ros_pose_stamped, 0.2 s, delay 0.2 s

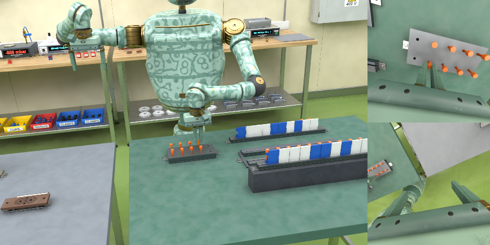R 383 -370 1239, 0 0 -100, 0 -100 0, 110. L 410 63 910, 1 0 -100, 20 -98 0, 11. Camera 1748 113 1590, -91 -7 -41, -6 100 -6
right_pose: {position: {x: 0.3826, y: -0.3698, z: 1.2395}, orientation: {x: -1.000, y: 0.001, z: 0.001, w: 0.000}}
right_gripper: {position: 0.1100}
left_pose: {position: {x: 0.4097, y: 0.0632, z: 0.9099}, orientation: {x: -0.995, y: -0.099, z: -0.004, w: 0.002}}
left_gripper: {position: 0.0108}

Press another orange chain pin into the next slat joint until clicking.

right_pose: {position: {x: 0.3826, y: -0.3698, z: 1.2394}, orientation: {x: -1.000, y: 0.001, z: 0.001, w: 0.000}}
left_pose: {position: {x: 0.4092, y: 0.0634, z: 0.9194}, orientation: {x: -0.995, y: -0.100, z: -0.004, w: 0.002}}
left_gripper: {position: 0.0000}
